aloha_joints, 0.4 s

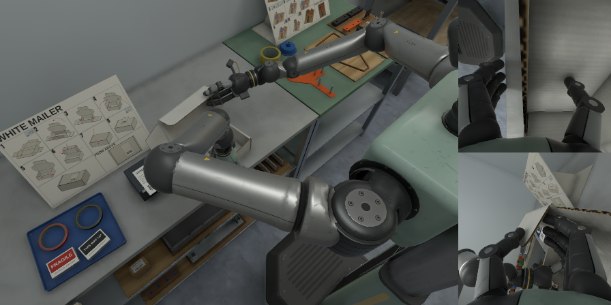R joints 78 27 -109 79 17 17 -123, 671 106 222, 32 94 -12, 36 -23 -90, 29, tips 0 -25 144, 23 21 146, 0 21 146, -23 23 146. L joints 92 36 -121 102 -54 -5 -19, 507 172 15, 7 -10 -99, 99 13 6, 102, tips 0 61 145, 23 -57 147, 0 -58 146, -23 -58 146. Torso joints 771. Base. Camera 59 516 961, 43 -35 -83, -65 -76 -2
[1.610, 0.632, -2.106, 1.780, -0.940, -0.087, -0.334, 0.81, 0.000, 0.061, 0.145, 0.023, -0.057, 0.147, 0.000, -0.058, 0.146, -0.023, -0.058, 0.146, 1.360, 0.464, -1.910, 1.378, 0.303, 0.301, -2.143, 0.23, 0.000, -0.025, 0.144, 0.023, 0.021, 0.146, 0.000, 0.021, 0.146, -0.023, 0.023, 0.146, 0.771, 0.000, 0.000, 0.000]

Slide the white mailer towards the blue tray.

[1.601, 0.606, -2.105, 1.712, -0.965, 0.011, -0.362, 0.68, 0.000, 0.047, 0.145, 0.023, -0.056, 0.146, 0.000, -0.058, 0.146, -0.023, -0.042, 0.147, 1.323, 0.448, -1.777, 1.252, 0.157, 0.553, -1.741, 0.36, 0.000, -0.032, 0.145, 0.023, 0.031, 0.147, 0.000, 0.030, 0.147, -0.023, 0.030, 0.147, 0.770, 0.000, 0.000, 0.000]
